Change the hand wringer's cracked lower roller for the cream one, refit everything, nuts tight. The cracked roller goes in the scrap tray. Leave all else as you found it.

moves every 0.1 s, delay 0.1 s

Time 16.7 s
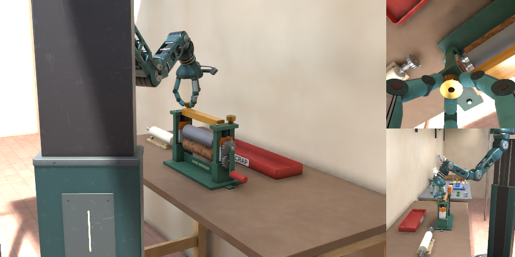C513 R498580702500600500444500417027t500480652i519511653m480511652e465543629

Rt500483501i515509500m487508501
Rt500481501i516509500m484509500
Rt500484500i513508500m487508500
Rt500490500
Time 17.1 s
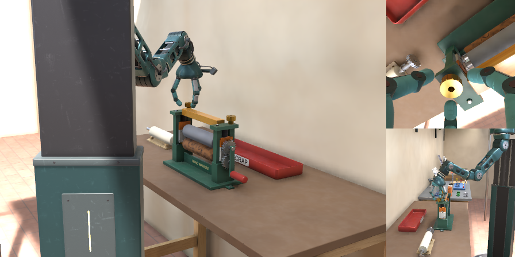C513 R498580702500600500444500417057t500464652i532519652m469518653e465543629

Ri504502500
hold
hold
R504500501500504500500
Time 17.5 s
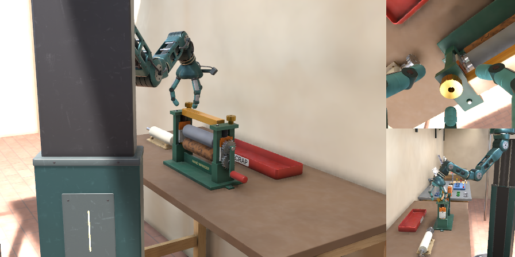C513 R498580702500600500444500417075t500454652i540523652m460523652e465543629

R509500502500508500500
R511500503500510500500
R512500503500510500500
R512500502500507500500
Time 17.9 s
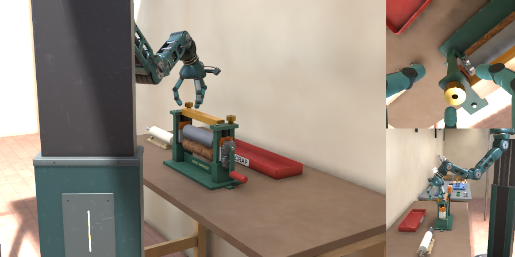C513 R502580703500600500434500424075t500454652i540523652m460523652e466541631

R512499501
R511500497
R508500491
R503500487
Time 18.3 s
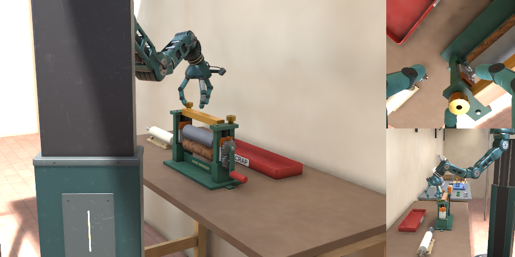C513 R507580703500600500431500427077t500454652i540523652m458525652e469538632

R501500484m504498500
R503500483m507496500
R505500483m509495500
R508500486m511494499
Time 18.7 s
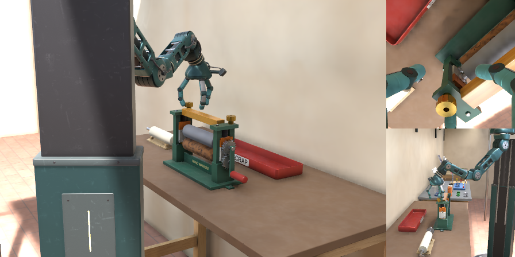C513 R507580697500600501431500427081t500454652i540523652m453527653e468542628

R509501491m512493499
R500500493m512493499
R488500494m510494499
R480500504m502499500
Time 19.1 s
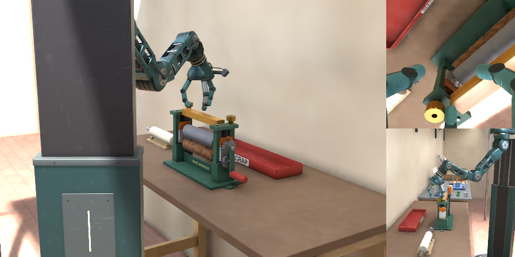C513 R508580693500600500431500427073t500454652i540523652m464521652e469545625

R480499516m496502500
R489500524m494503500
R500500527
R510500519
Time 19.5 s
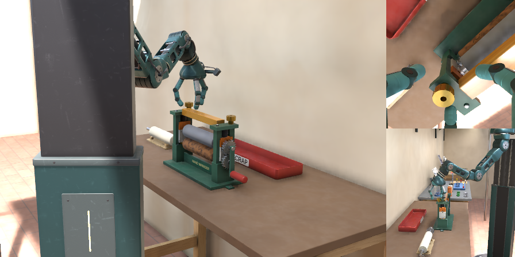C513 R502580700500600500431500427074t500454652i540523652m462522652e466543628

R515500508
R514499496
R509499489
R503500486m501499500
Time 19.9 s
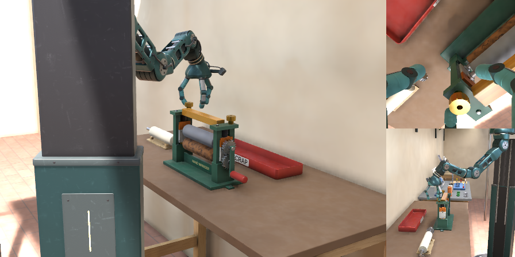C513 R507580703499600500431500427078t500454652i540523652m457525652e469538632

R501500484m505497500
R503500483m507496500
R506500484m509495500
R509500487m511494500
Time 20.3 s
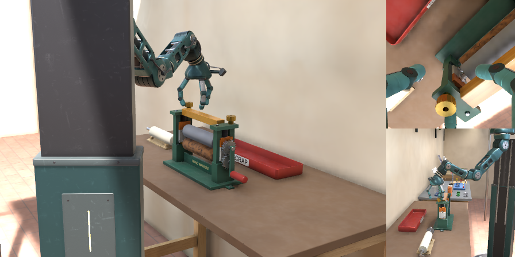C513 R507580697500600500431500427081t500454652i540523652m453527653e468542628

R509500490m512493499
R500500492m512493499
R488500494m510494499
R480501504m501500500
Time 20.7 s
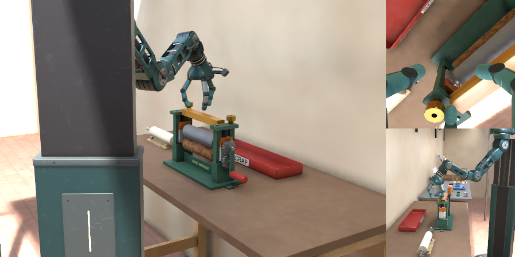C513 R508580693500600500431500427073t500454652i540523652m464521652e469545625

R480500515m496502500
R489499520m494503500
R500499519
R504500512
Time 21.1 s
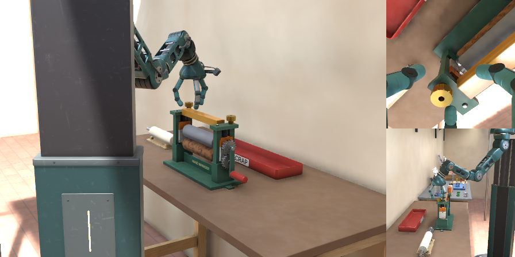C513 R501580699500600500431500427074t500454652i540523652m462522652e465544628

hold
hold
hold
hold
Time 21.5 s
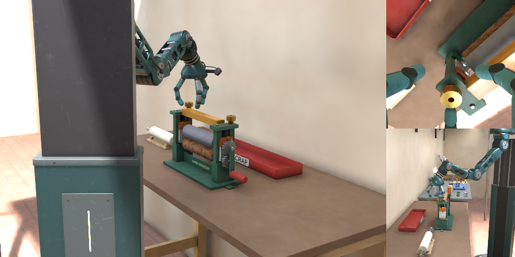C513 R502580701500600500431500427075t500454652i540523652m460523652e466541630

hold
R508501495
R515501489
R513500488
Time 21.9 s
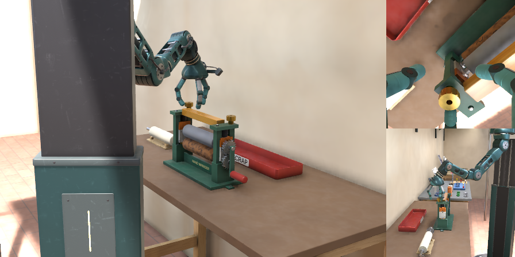C513 R504580700500600500431500427076t500454652i540523652m459523652e467542629

R509499490m503498500
R509499492
R511500494m508496500
R513500497m509495500
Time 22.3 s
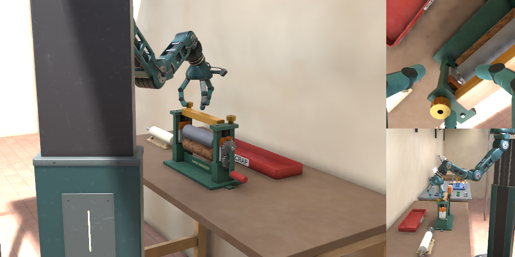C513 R507580696500600500432500427081t500454652i540523652m454527652e468544627

R514500500m511494500
R514500504m512493499
R513500509m513493499
R510500512m508495499
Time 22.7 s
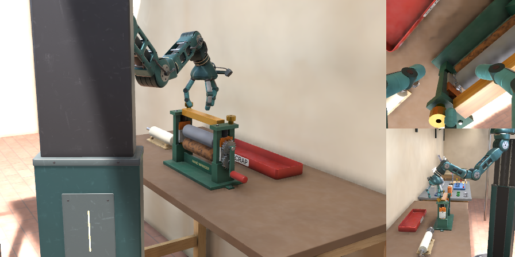C513 R512580695499600500432499427075t500454652i540523652m460523652e471542627

R506500512
R502500511m499501500
R499499510m497502501
R496500509m495503501
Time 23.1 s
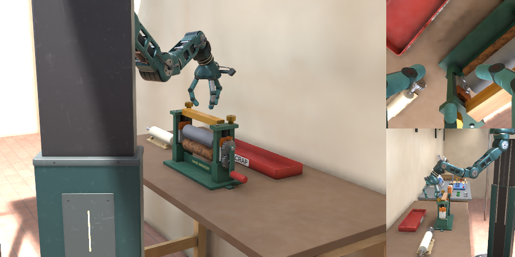C513 R515580700499600500431500427070t500454652i540523652m467519651e473538630

R494500509m494504501
R492501507m493504501
R490501506m492505501
R488501503m491505501
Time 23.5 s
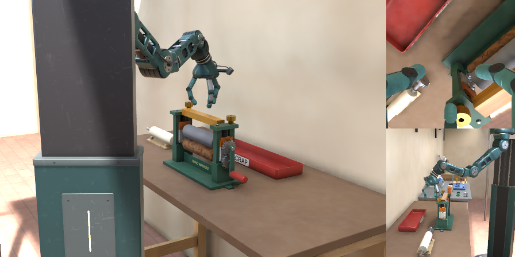C513 R513579703500600500431500427071t500454652i540523652m466520652e472536632

R486501499m489506501
R486501496m489507501
R488501493m489507501
R490501488m491505500
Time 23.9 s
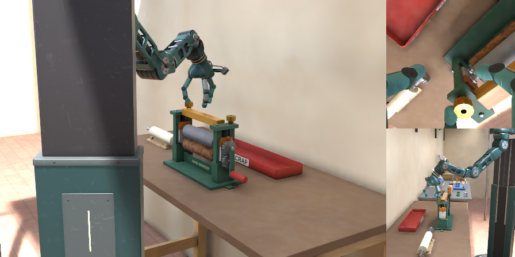C513 R508580704500600501431500428076t500454652i540523652m459524653e470537632

R493500487
R497500489m501500500
R501500491m505497500
R504501491m506496500
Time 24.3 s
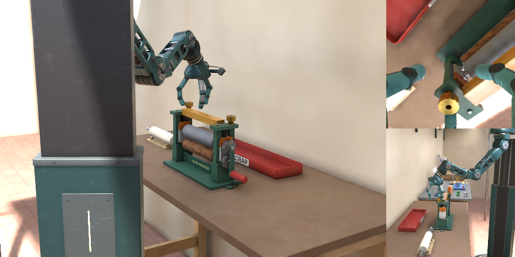C513 R506580699500600500431500427081t500454652i540523652m453527653e468541629

R506500492m508496499
R508499493m508495499
R511499494m510494499
R513500496m511493499
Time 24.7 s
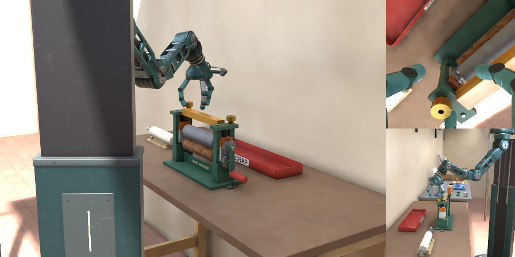C513 R507580696500600500432500427081t500454652i540523652m453527653e468543627

R514500500m513493499
R515499504m514492499
R514499509m512493499
R509500511
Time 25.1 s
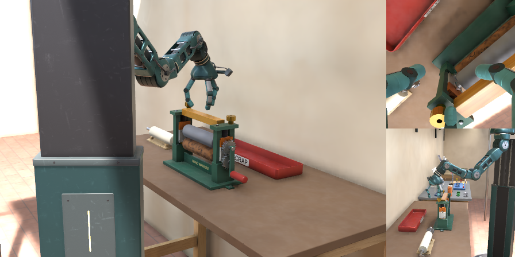C513 R513579695500600500432500427073t500454652i540523652m463521652e471542627

R505501510m499500500
R502500509m495503501
R499499509m492505501
R496500509m492505501
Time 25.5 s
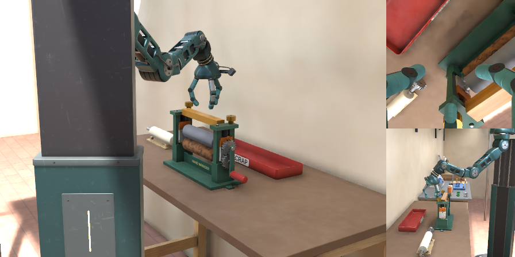C513 R515580699500600500431500427071t500454652i540523652m466519652e473538630

R494500510m491505501
R491501509m491505501
R489501506m490506501
R487502502m490506501
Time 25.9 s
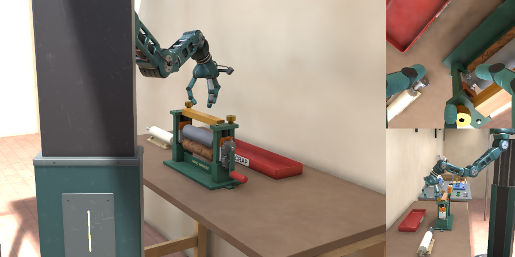C513 R513579703500600500431500427072t500454652i540523652m465520652e472536632

R486502499m489507501
R486501496m489506500
R488501492m490506500
R491500489
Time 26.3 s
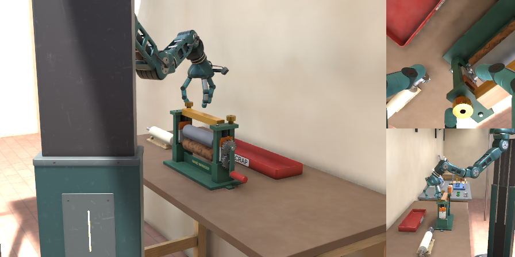C513 R508579704500600500431500428079t500454652i540523652m456526653e470537632

R494499490m499501500
R497500495m505497500
Rm507496500
Rm507496500
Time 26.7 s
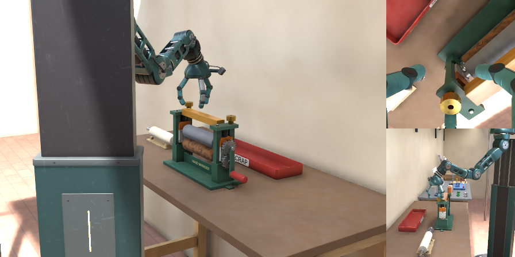C513 R506579700500600500431500427081t500454652i540523652m453527652e468541630

Rm507496500
R501500498m508496500
R502500495
R503501491m508495499
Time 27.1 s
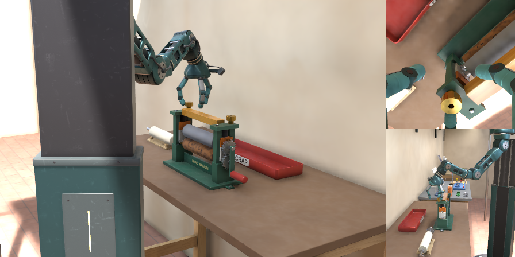C513 R506579700500600500431500427079t500454652i540523652m456526653e468541630

R505501489m509495499
R507500489m510494499
R510500491m511494499
R513500493m512493498
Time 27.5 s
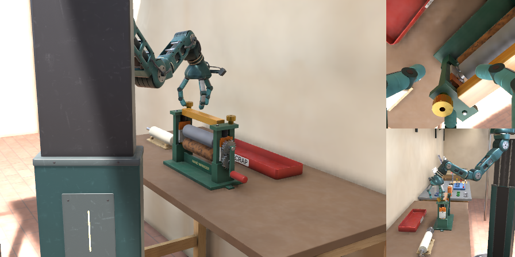C513 R506579697499600500432500427079t500454652i540523652m456526653e468543627

R514500497
R515500501m513492498
R514500505
R511500507m505497500
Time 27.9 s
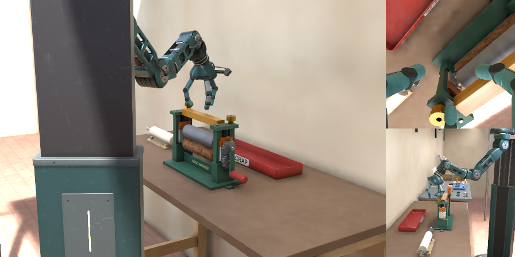C513 R512579695500600500432500427071t500454652i540523652m465520651e470543627

R507500508m499501501
R504499508m494504501
R502499509m492505501
R500500510m491505501
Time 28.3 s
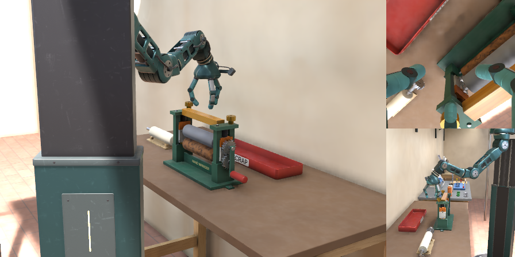C513 R515579698500600500431500427070t500454652i540523652m467519651e473539629

R497501510m491505501
R493501510m492505501
R490502508m491505501
R488502506m490506501
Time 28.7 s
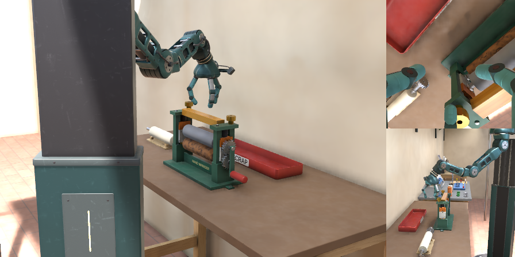C513 R514579702500600500431500427073t500454652i540523652m464521652e473536632

R487502502
R486502499m489506501
R486501496m491505501
R488501492
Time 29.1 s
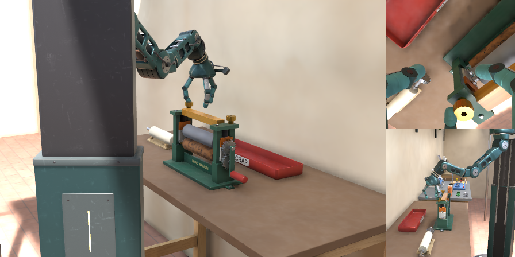C513 R509579704500600501431500428078t500454652i540523652m458525653e471536632

R492500490
R495499491m503498500
R497500491m506497499
R500501491m507496499
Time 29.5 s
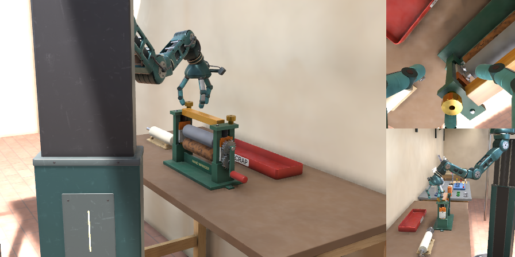C513 R506579700500600500431500427081t500454652i540523652m453527653e468540630

R503501490m508496499
R506499490m508496499
R509499492m509495499
R512500494
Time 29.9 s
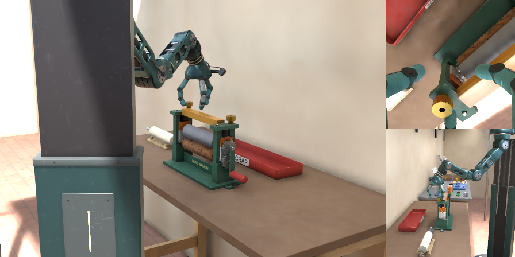C513 R507579696500600500431500427079t500454652i540523652m455526653e468543627

R514499497m511494499
R515499501m512493499
R514499505m512493499
R512500508m507496499
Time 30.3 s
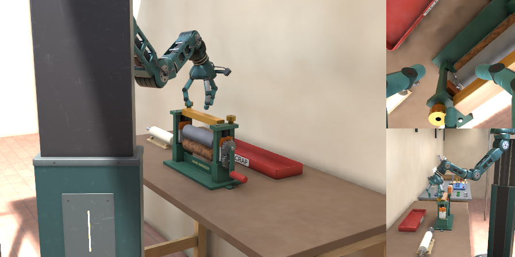C513 R511579694499600500432499427075t500454652i540523652m461523652e470543627

R509500510
R505500510m499501500
R502500509m497502501
R499500509m495503501
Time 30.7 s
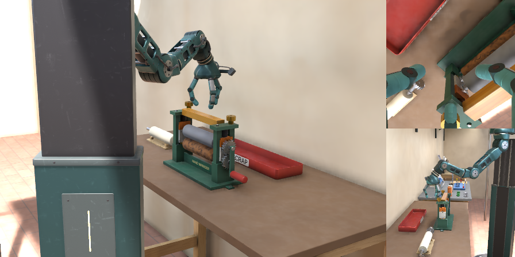C513 R515579698499600500431500427070t500454652i540523652m467519651e473539629

R496500510m494504501
R494501510m492504501
R492501508m492505501
R489501506m491505501
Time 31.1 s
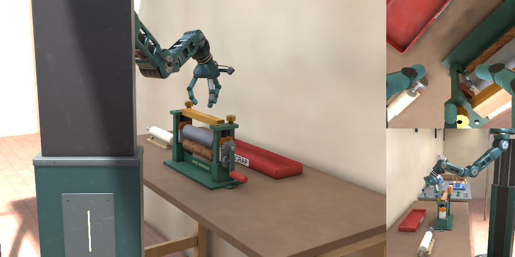C513 R514579702500600500431500427071t500454652i540523652m466520652e473536632

R487501503m490506501
R486501499m489507501
R487501496m488507501
R488501492m489506501
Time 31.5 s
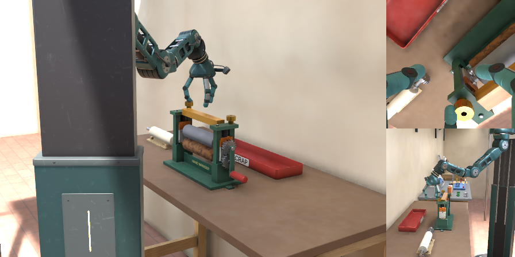C513 R510579704500600501431500428075t500454652i540523652m461522652e471536632

R491501489
R494500489
Rm505497500
Rm507496499
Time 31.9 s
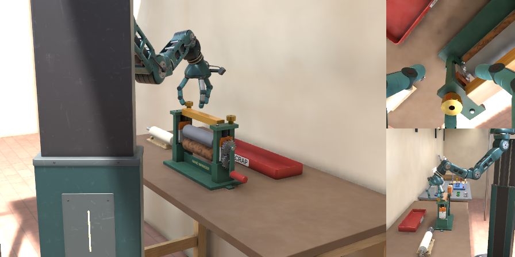C513 R506579700500600500431500427081t500454652i540523652m453527653e468540630

hold
R500500500m507496499
Rm507496499
R501499498m508496499
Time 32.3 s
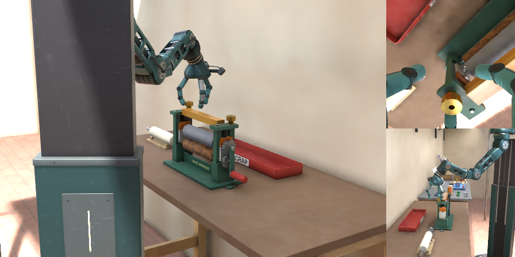C513 R506579701500600500431500427079t500454652i540523652m456526652e468541630

R502499495m508495499
R503500491m509495499
R505500489m510494499
R507499489
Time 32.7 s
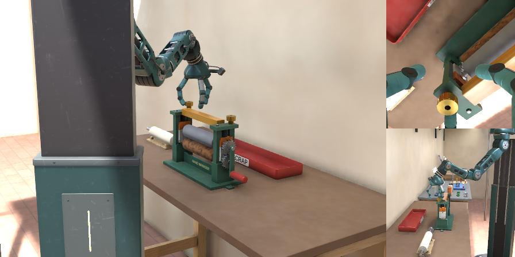C513 R506579699500600500431500427079t500454652i540523652m456525652e468542629

R510499491m511494499
R513500494m512493499
R514500497m513493499
R515499501m513492499
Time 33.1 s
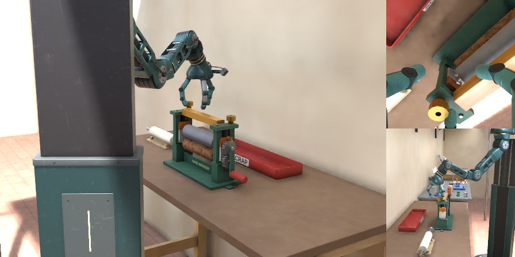C513 R508579695499600500432499427078t500454652i540523652m457525652e469543627

R514499505m511493499
R511500507m504498500
R507500508m498501500
R504500508m493504501
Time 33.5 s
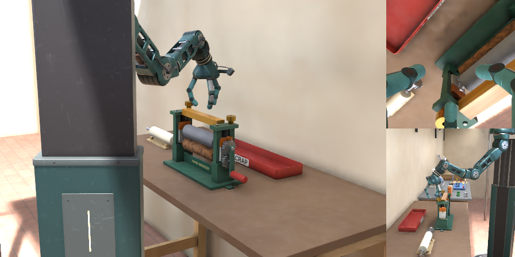C513 R514579697499600500431500427069t500454652i540523652m469518652e472541628

R502499509m491505501
R500500510m490506501
R497501510m491505500
R493502510m491505500
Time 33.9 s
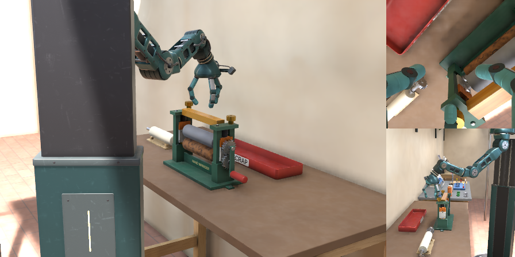C513 R515579700500600500431500427072t500454652i540523652m464521652e473537631

R490502508m491505500
R488501506m490506501
R486501502m489506501
R486501499
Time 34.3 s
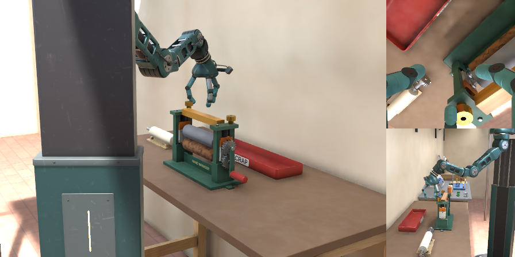C513 R512579704500600501431500428074t500454652i540523652m462522652e472536633

R487501496m491505501
R489501492
R492500490
R495499491m503498500
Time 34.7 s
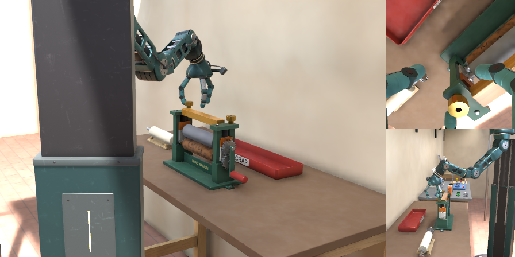C513 R507579702500600500431500428081t500454652i540523652m453527653e469538632

R497501491m506496499
R500501491m508495499
R503500490m508495499
R506499491m508495500
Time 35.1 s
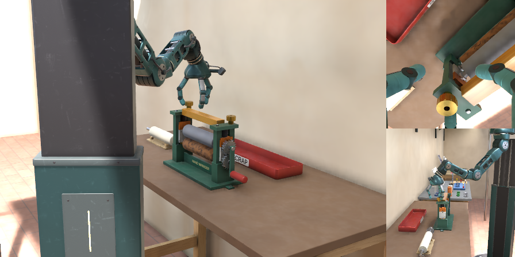C513 R506579698500600500431500427080t500454652i540523652m455526652e468542629

R509499492m509495500
R512500493m510494499
R514500497m512493499
R514500500m513492499
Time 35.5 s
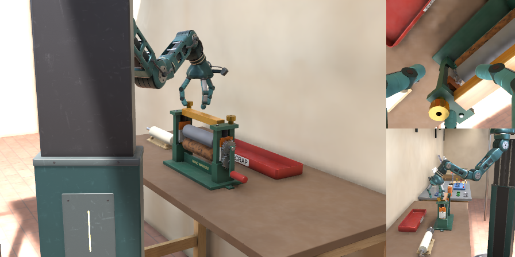C513 R508579695499600500432500427080t500454652i540523652m454526653e469543627

R514499505m514492499
R512500508m508496499
R509500510
R505501509m498501500
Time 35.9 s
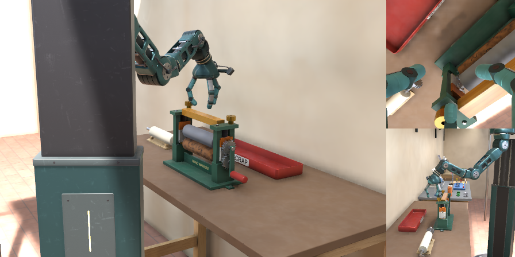C513 R514579696499600500432500427070t500454652i540523652m467519651e472541628

R502500509m495503501
R499499509m493504501
R496500510m492505501
R494501510m491505501
